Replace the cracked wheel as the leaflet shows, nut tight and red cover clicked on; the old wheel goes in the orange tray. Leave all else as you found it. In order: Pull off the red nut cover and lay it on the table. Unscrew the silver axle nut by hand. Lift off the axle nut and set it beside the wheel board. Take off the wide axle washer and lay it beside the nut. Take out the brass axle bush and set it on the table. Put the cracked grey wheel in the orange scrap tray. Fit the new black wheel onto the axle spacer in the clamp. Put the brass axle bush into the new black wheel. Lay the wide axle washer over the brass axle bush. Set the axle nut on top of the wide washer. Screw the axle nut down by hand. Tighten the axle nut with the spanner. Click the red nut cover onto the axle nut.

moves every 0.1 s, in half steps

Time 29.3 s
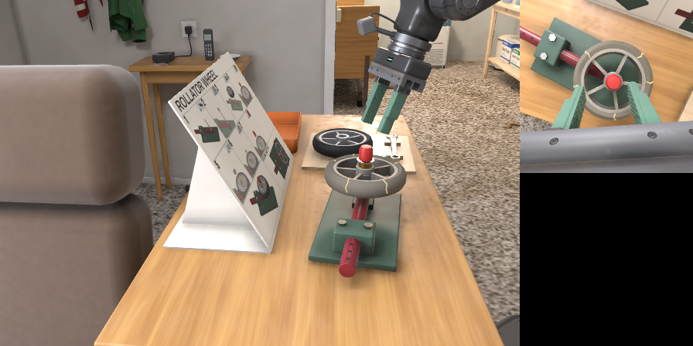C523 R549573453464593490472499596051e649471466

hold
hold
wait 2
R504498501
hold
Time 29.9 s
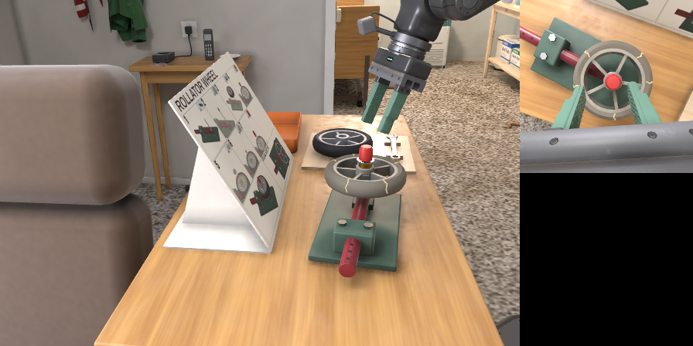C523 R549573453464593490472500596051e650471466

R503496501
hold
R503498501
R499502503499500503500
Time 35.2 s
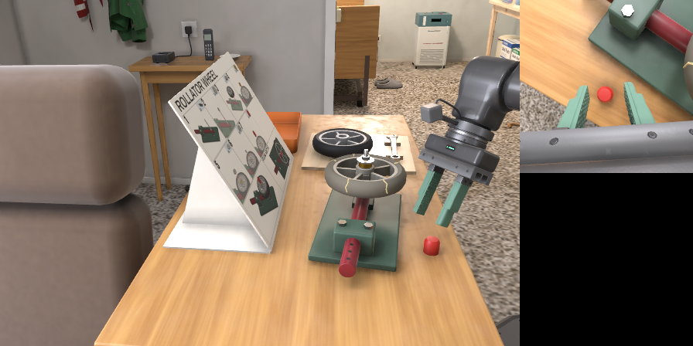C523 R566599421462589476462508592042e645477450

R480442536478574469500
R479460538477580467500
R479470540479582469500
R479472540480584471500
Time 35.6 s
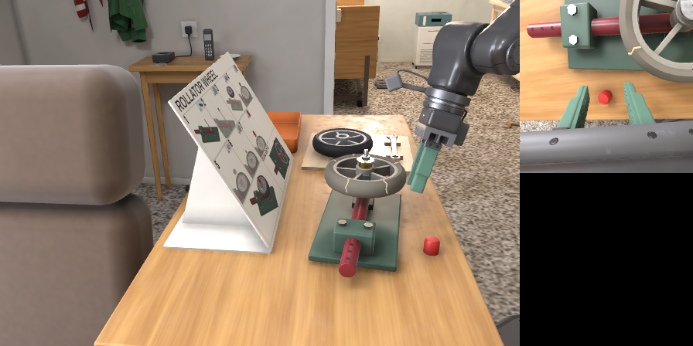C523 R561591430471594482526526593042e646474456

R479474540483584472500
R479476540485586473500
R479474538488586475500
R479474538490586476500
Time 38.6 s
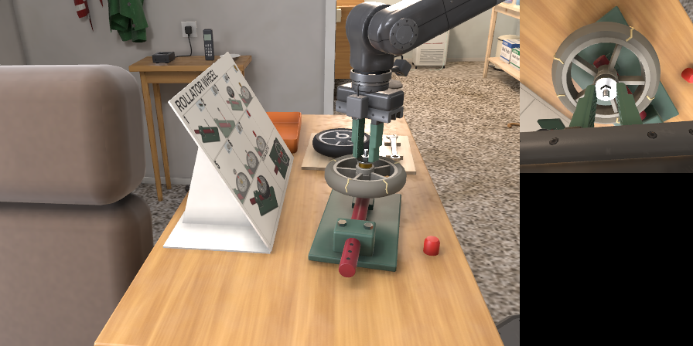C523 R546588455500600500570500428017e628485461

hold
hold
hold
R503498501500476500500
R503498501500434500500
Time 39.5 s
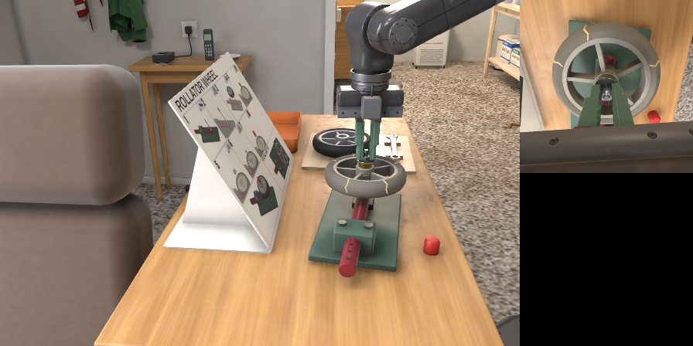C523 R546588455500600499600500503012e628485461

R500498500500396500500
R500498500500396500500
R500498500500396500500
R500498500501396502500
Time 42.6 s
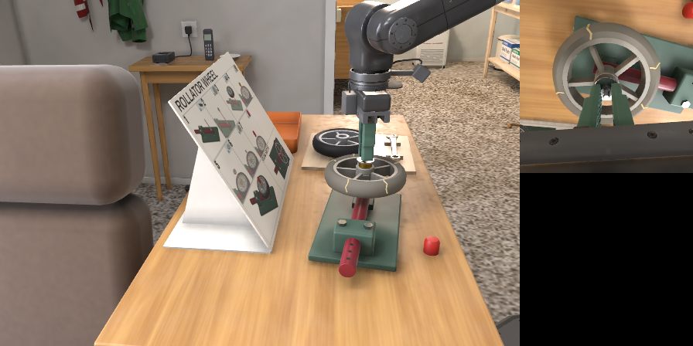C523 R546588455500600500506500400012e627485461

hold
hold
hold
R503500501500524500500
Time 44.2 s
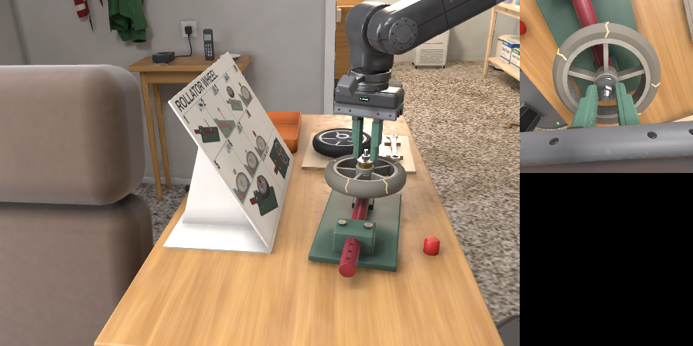C523 R546588455500600500419500558021e627485461

R503498501500604500500
R500498500500606500500
R500498500500606500500
R503500501500606500500
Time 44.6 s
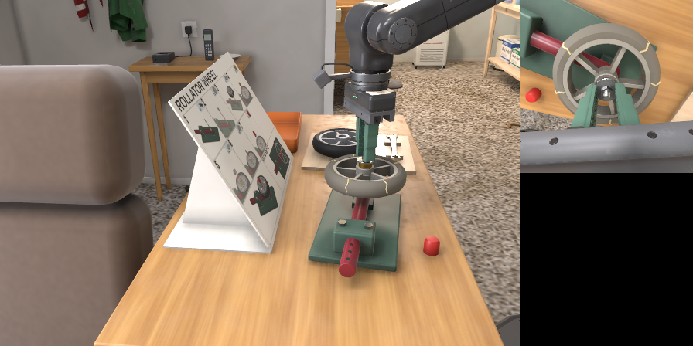C523 R546588455500600500485500599021e627485461

R503498501500606500500
R502498499500604500500
R502498499500604500500
R503498501500606500500
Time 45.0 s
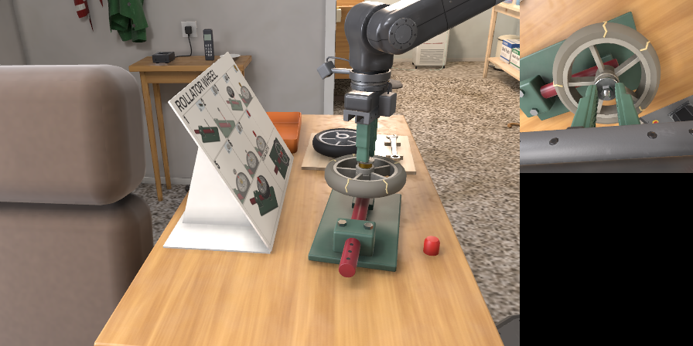C523 R546588455500600500561500579021e627485461

R503498501500606500500
R502498499500604500500
R500500500500604500500
R501500502501606502500
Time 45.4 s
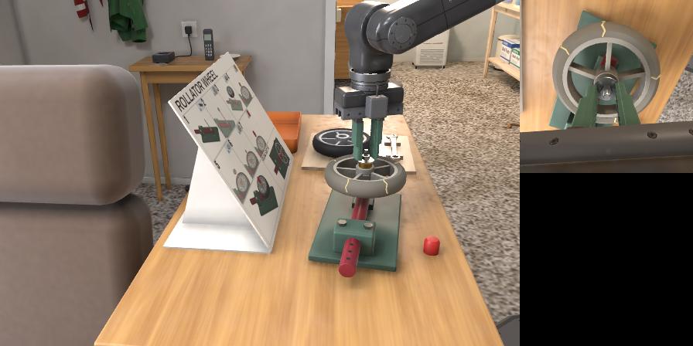C523 R546588455501600500599499511021e627485461

R503498501501606502500
R502496499500582500500
R502498499500538500500
hold
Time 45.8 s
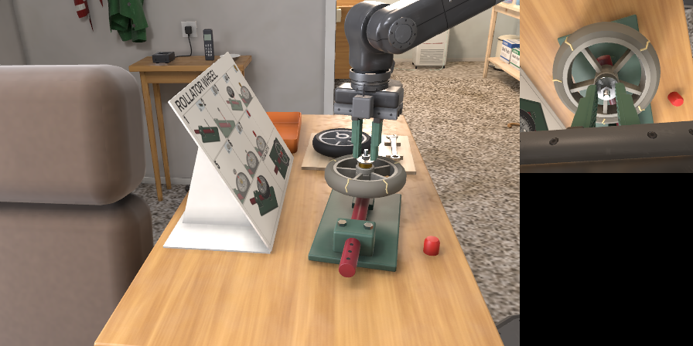C523 R546588455500600500589500455021e627485461

hold
R503498501500500500479
hold
hold
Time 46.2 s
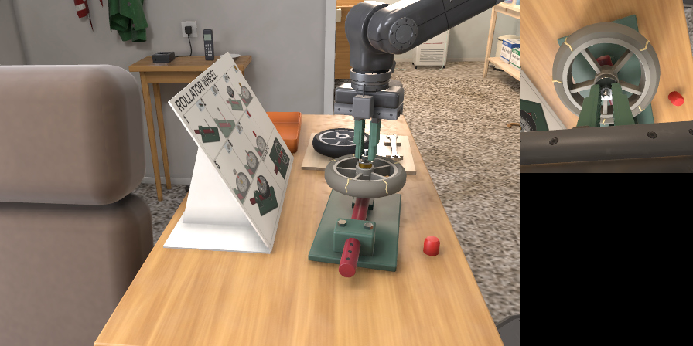C523 R546588455500600500589500455012e628485461

hold
R502500499500492500500
R502500499500456500500
R502500499500416500500
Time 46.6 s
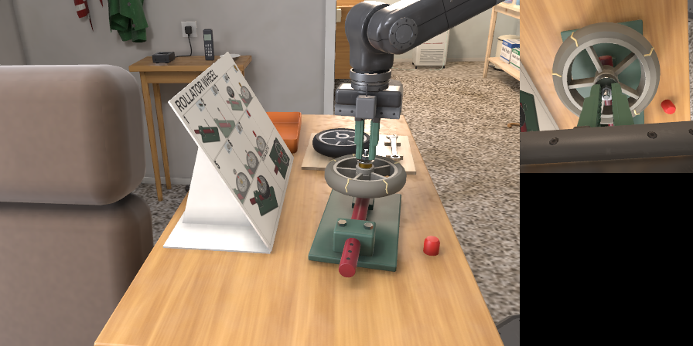C523 R546588455500600500597500477012e627485461

R503500501498398501500
R501500502498394501500
R501500502500394500500
R500500500500394500500
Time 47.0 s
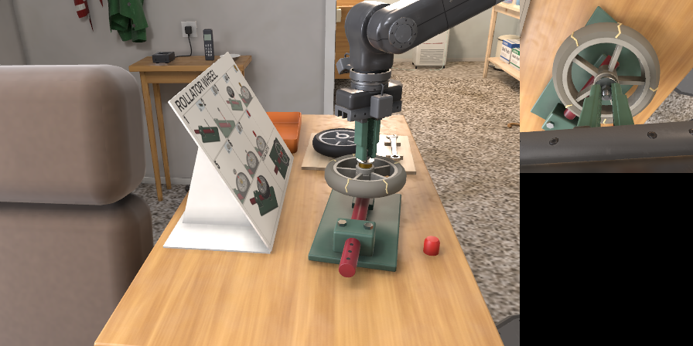C523 R546588455500600500584500554012e627485461

R500500500500394500500
R500500500500394500500
R500500500498396501500
R500500500498396501500
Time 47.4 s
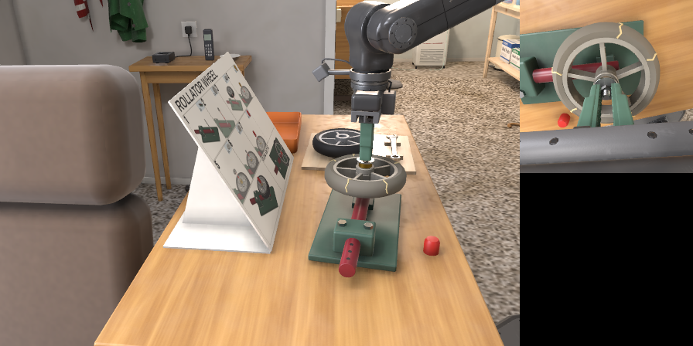C523 R547588455501600500519500598012e627485461

R500500500498394501500
R500500500498394501500
R500500500499394503500
R500500500499394503500
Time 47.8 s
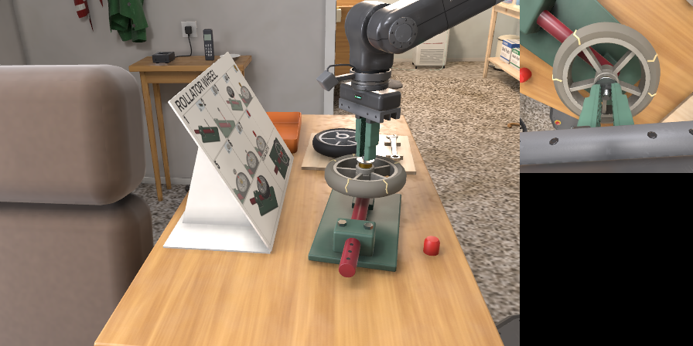C523 R547588455500600500442500581012e627485461

R500500500500394500500
R500500500500396500500
R500500500498396501500
R502500499498394501500
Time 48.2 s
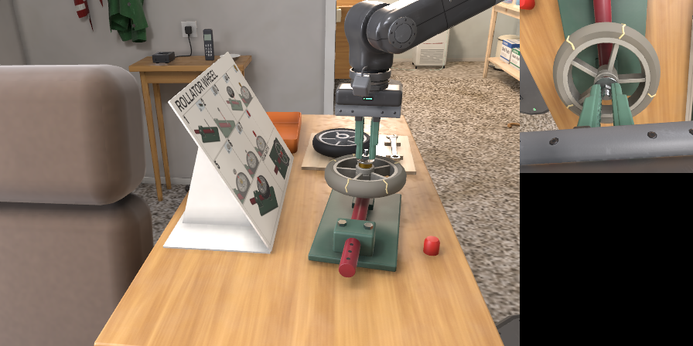C523 R546588455501600500401501515012e627485461

R502500499498394501500
R502500499498394501500
R502500499498394501500
R502498499500394500500
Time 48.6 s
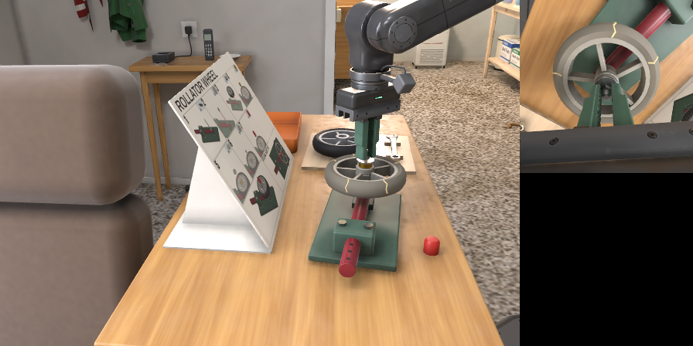C523 R546588455500600500421500439012e627485461

R502498499500396500500
R502498499498396501500
R502500499498394501500
R502500499500402500500
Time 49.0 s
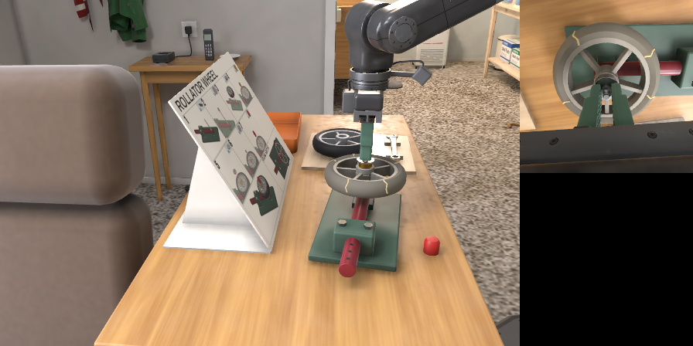C523 R546588455500600500489500401012e628485461

R502500499500440500500
R502500499498478501500
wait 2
R502500499500500500510
R502500499500500500509
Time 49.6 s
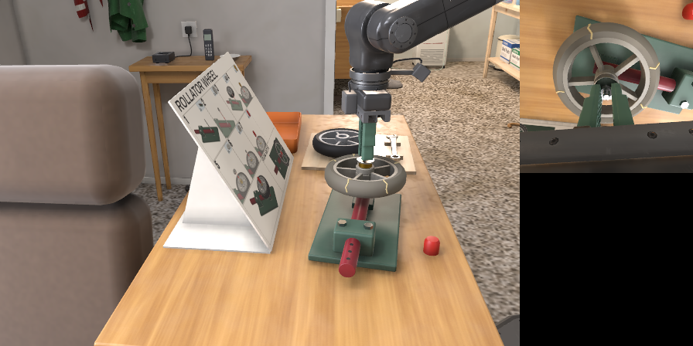C523 R546588455500600500507500400012e628485461

hold
hold
hold
hold
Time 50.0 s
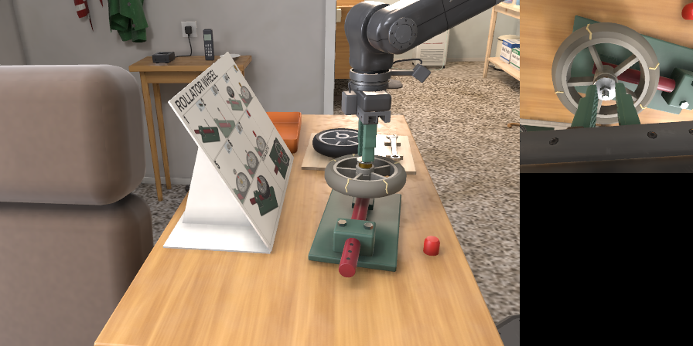C523 R546588455500600500507500400021e627485461

R503498501500508500500
R501498502500546500500
R501498502500584500500
R503498501500602500500
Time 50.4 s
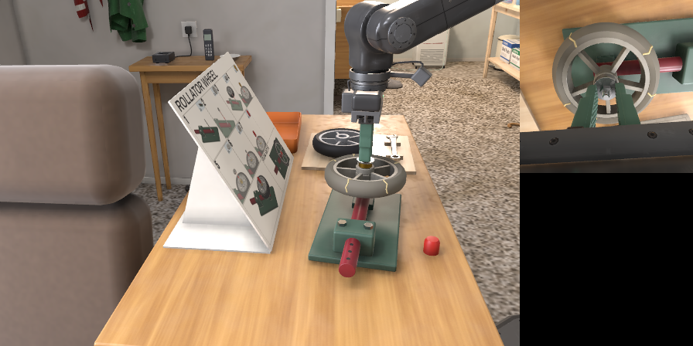C523 R546588455500600500464500407021e627485461

R503498501500606500500
R502498499500606500500
R502498499500604500500
R502498499500604500500
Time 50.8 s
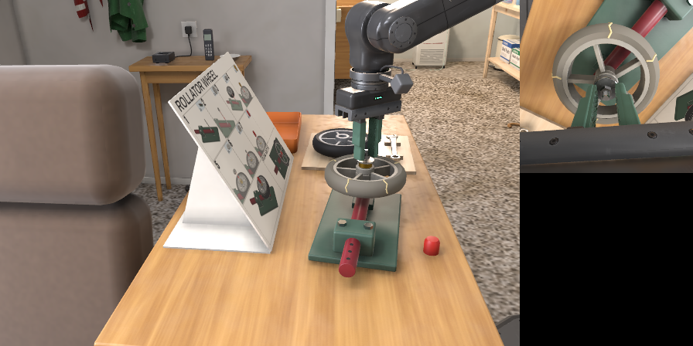C523 R546588455500600499408500461021e628485461

R503498501502606499500
R503500501502606499500
R500500500500606500500
R500498500500604500500
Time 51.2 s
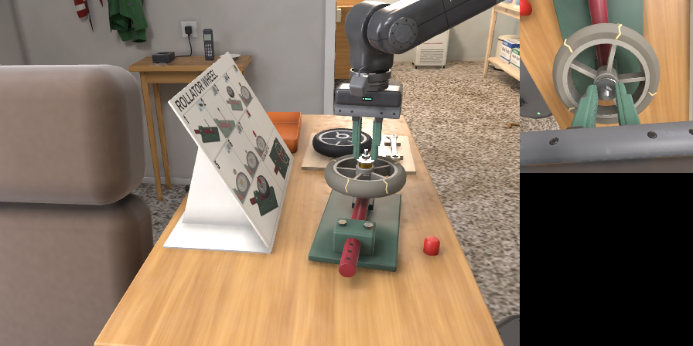C523 R546588455500600500408500540021e628485461

R503498501500604500500
R503498501500606500500
R503498501500606500500
R502498499500606500500
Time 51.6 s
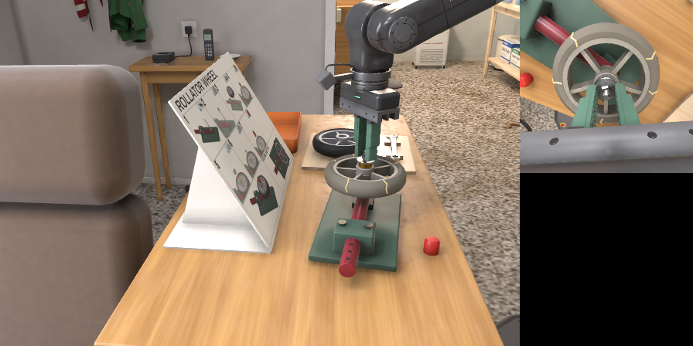C523 R546588455500600500465500594021e628485461

R502498499500606500500
R503498501500604500500
R503500501500604500500
R502500499500606500500
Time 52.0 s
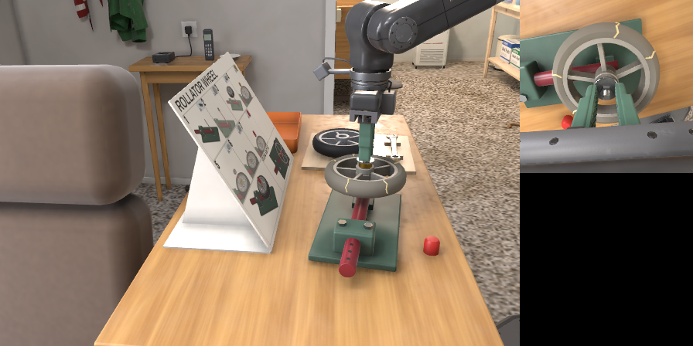C523 R546588455500600500534500594021e628485461

R502498499500606500500
R501498502500604500500
R501498502500604500500
R502498499500606500500
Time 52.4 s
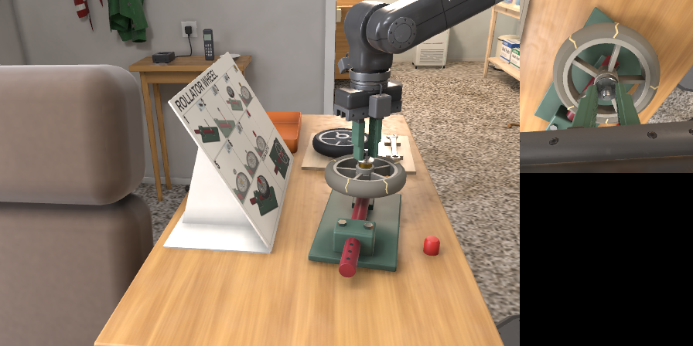C523 R546588455501600500595499531021e627485461

R502498499501606502500
R503498501501606502500
R503498501500598500500
R503500501500560500500
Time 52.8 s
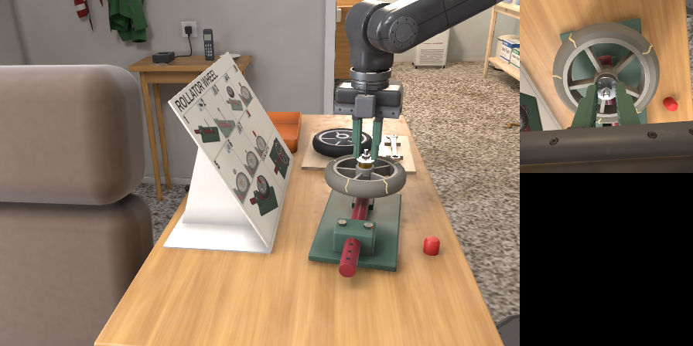C523 R546588455500600500591500459021e628485461

R502500499500520500500
hold
hold
R501498502500500500479
hold
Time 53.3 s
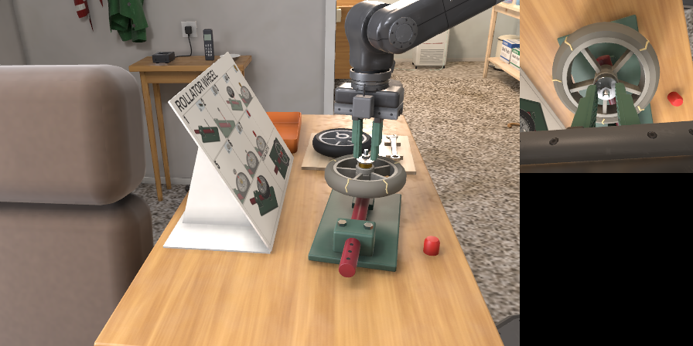C523 R546588455500600500590500456021e627485461

hold
hold
hold
hold
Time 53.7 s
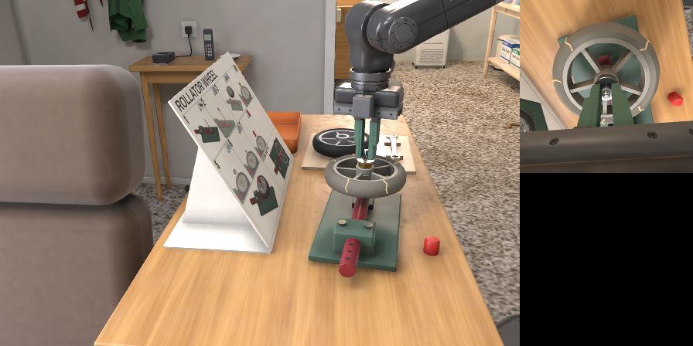C523 R546588455500600500590500456012e627485461

R502498499500492500500
R502498499498456501500
R502498499498416501500
R503498501500398500500
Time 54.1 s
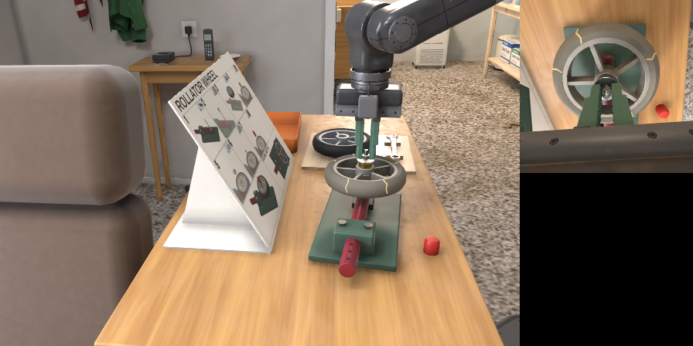C523 R546588455500600500599500488012e628485461

R501498502500394500500
R501498502498394501500
R500498500498396501500
R500498500500396500500
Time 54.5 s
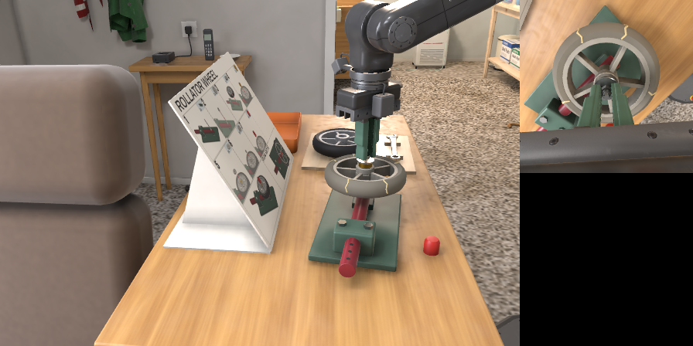C523 R546588455500600500578500563012e627485461

R500498500501394502500
R500498500501394502500
R500498500500394500500
R500498500500394500500
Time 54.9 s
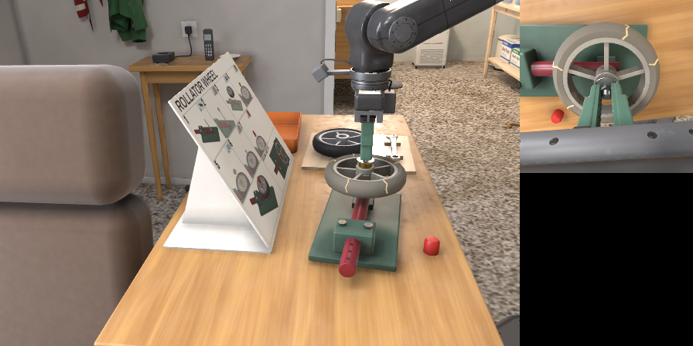C523 R547588455500600500508500600012e627485461

R500498500498396501500
R500498500499396503500
R500498500499394503500
R500498500498394501500
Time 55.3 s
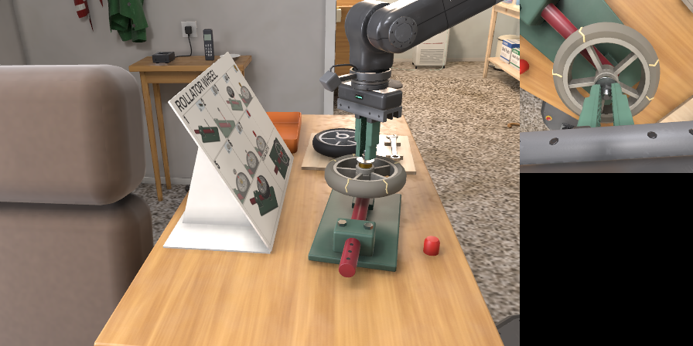C523 R547588455500600500434500575012e628485461

R500498500500394500500
R500498500501394502500
R502498499498396501500
R502498499498396501500
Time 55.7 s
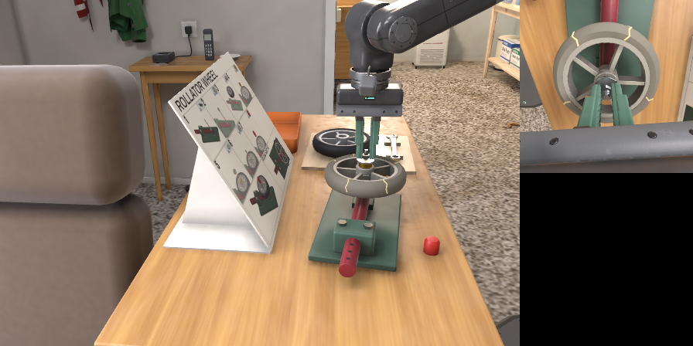C523 R546588455500600500400500505012e627485461

R502498499498394501500
R502498499498394501500
R502498499500394500500
R502498499500394500500
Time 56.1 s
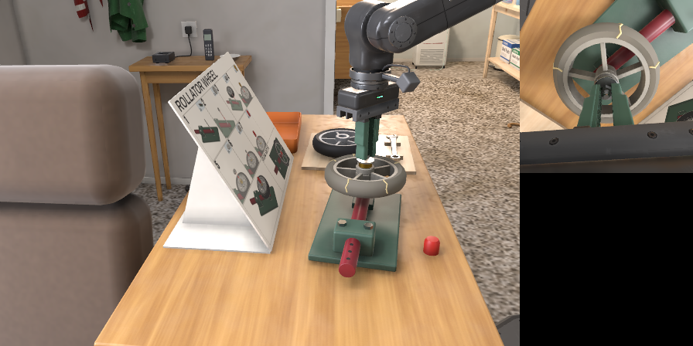C523 R546588455500600500428500431012e628485461

R502498499498396501500
R502498499498396501500
R502498499498402501500
R502498499498438501500
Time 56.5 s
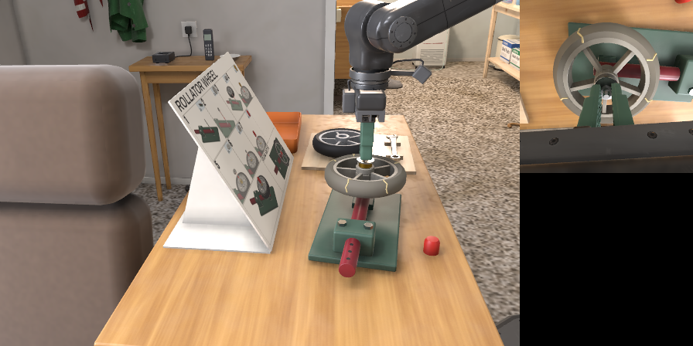C523 R546588455500600500497500400012e628485461

hold
hold
hold
R502498499500500500510
R502498499500500500509
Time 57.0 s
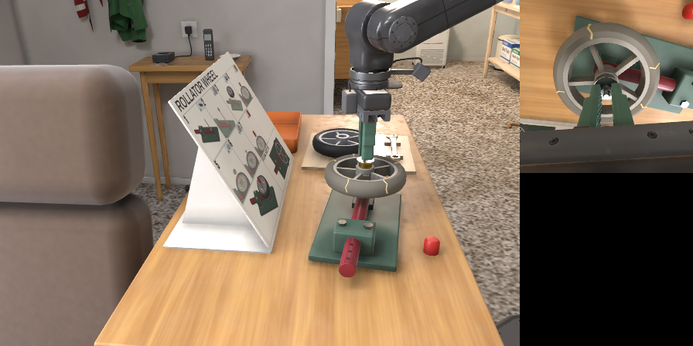C523 R546588455500600500507500400012e628485461

hold
hold
hold
hold
R503500501500524500500
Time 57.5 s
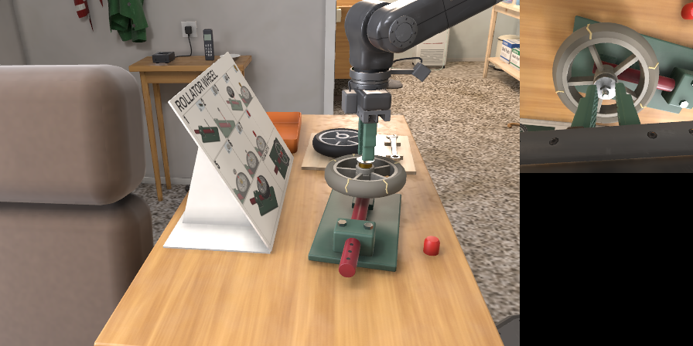C523 R546587455500600500507500400021e628485461

R503500501500566500500
R501498502500596500500
R501498502500604500500
R503498501500606500500
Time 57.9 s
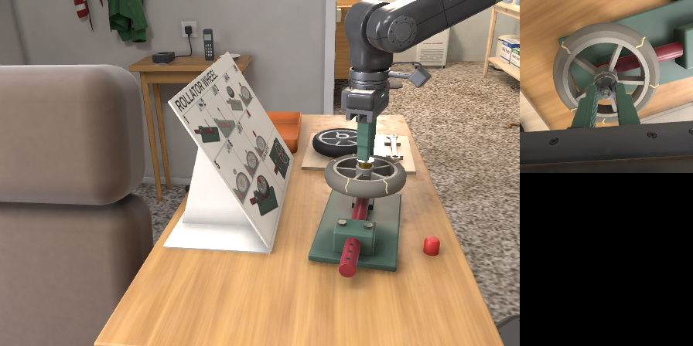C523 R546588455500600500446500416021e628485461

R502498499500606500500
R502498499500606500500
R502500499500604500500
R503500501500604500500
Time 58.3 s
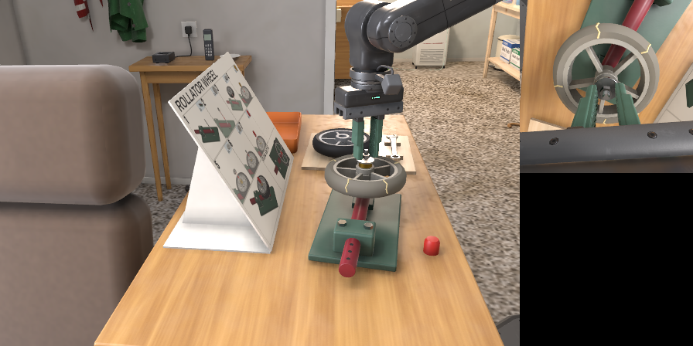C523 R546588455500600499402500480021e628484461

R503498501502606499500
R503498501502606499500
R502498499500606500500
R502498499500604500500
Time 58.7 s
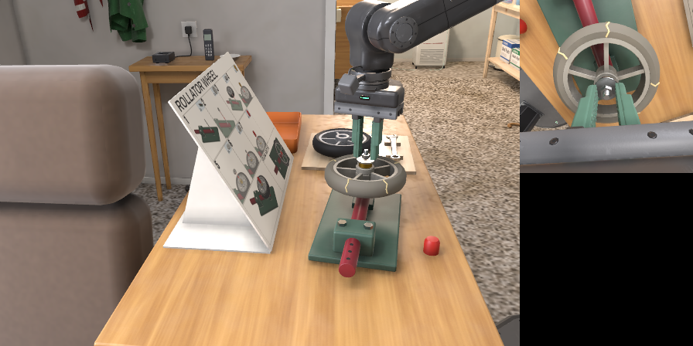C523 R546588455500600500418500557021e628484461

R501498502500604500500
R501500502500606500500
R503500501500606500500
R502498499500606500500
